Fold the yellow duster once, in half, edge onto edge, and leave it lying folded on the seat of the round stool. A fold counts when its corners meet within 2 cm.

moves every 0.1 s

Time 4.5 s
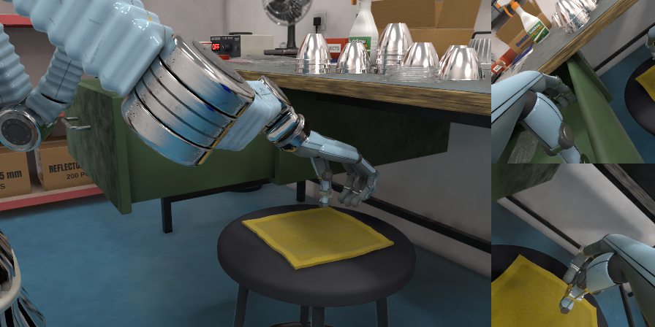C516 R540569436500600500591500542027t516567626i525609627m506611627r489613622l473616606e487512346 L468528466500600500418500443108t516477626i525345627m507345627r489344622l472344603e388537461

R504503502t500501500i500502500m500501500
R509507504499499501500i500504501
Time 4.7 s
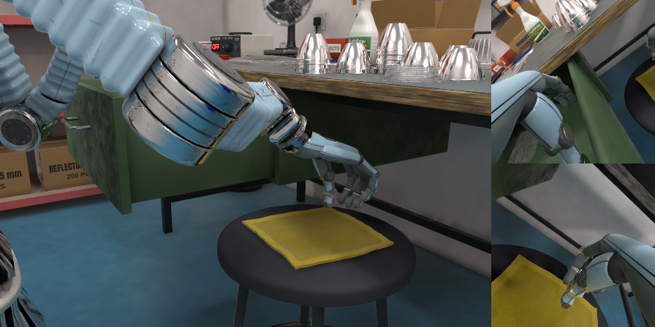C516 R541570436499600500591501543021t517571626i524608627m506610627r489613622l473616606e487512347 L468528466500600500418500443108t516477626i525345627m507345627r489344622l472344603e388537461

R514512507
R518515509499500502500
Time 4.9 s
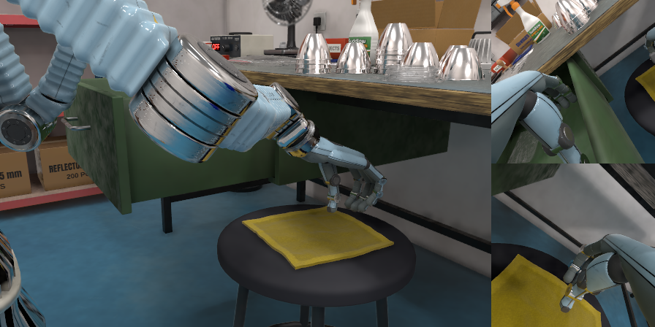C516 R544573438498600499590502543028t516567627i525611627m506612627r489613622l473616606e488512349 L468528466500600500418500443108t516477626i525345627m507345627r489344622l472344603e388537461

R516514507
R511511505
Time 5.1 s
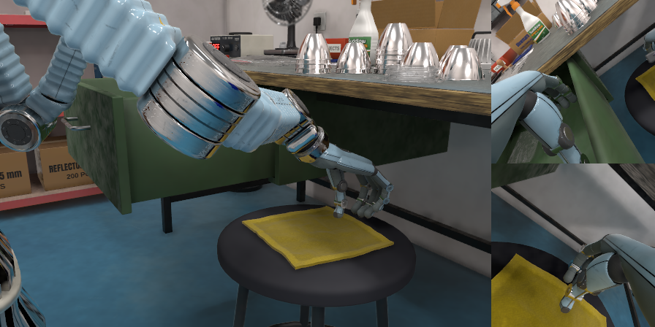C516 R548576439497600498590504543029t516567627i525612627m506612627r489613622l473616606e488512353 L468528467500600500418500443108t516477626i525345627m507345627r489344622l472344603e388537461

R507510503
R504510502500500500500
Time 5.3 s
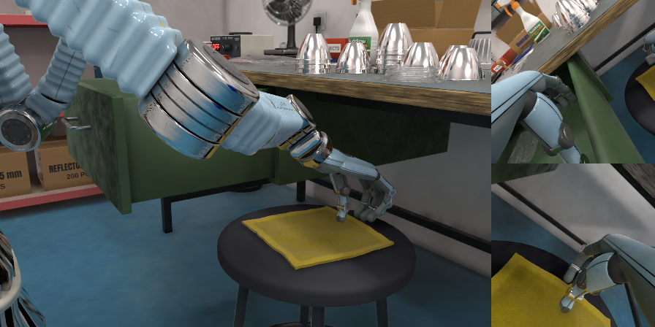C516 R549578440497600499590504543029t516567627i525612627m506612627r489613622l473616606e488513355 L468528466500600500418500443108t516477626i525345627m507345627r489344622l472344603e388537461

R502510501
R501509501t500503502i500495500m500495500r500495500l500495500
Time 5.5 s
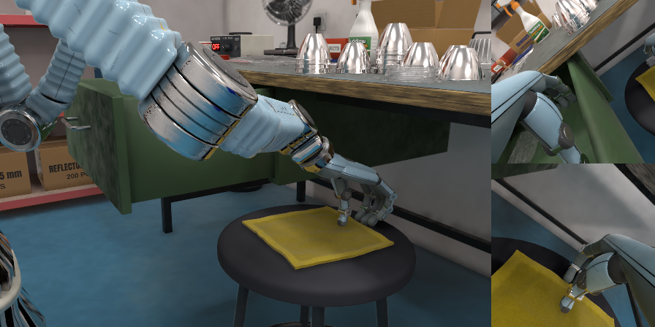C516 R550581440497600498590504543029t516567627i525611627m506612627r489613622l473616606e488514357 L468528466500600500418500443108t516477626i525345627m507345627r489344622l472344603e388537461

R500505500t500506500
R498502499t500507499i500495500r500495500
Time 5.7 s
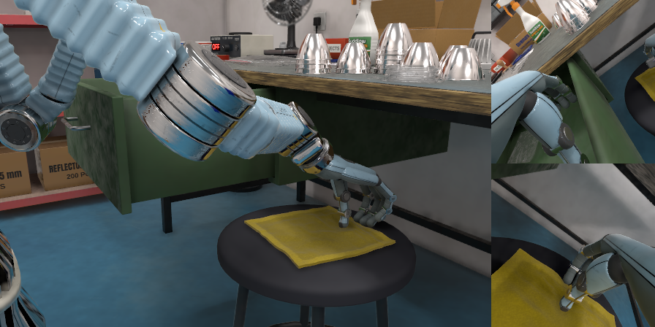C516 R550581441497600499590503543021t516570628i525607627m506608627r489609622l473611606e488514357 L468528466500600500418500443108t516477626i525345627m507345627r489344622l472344603e388537461

R497502497i500495500m500495500r500495500l500495500
R497502497i500495500r500495500l500495500
